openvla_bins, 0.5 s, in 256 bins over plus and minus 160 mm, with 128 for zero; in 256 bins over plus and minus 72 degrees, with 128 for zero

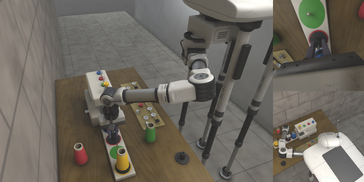R -111 206 951, -1 81 58, -94 19 -27, 22. Base. Camera 775, 0 -81 -58

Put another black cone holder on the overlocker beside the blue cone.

128 128 128 128 128 128 84 128 128 128
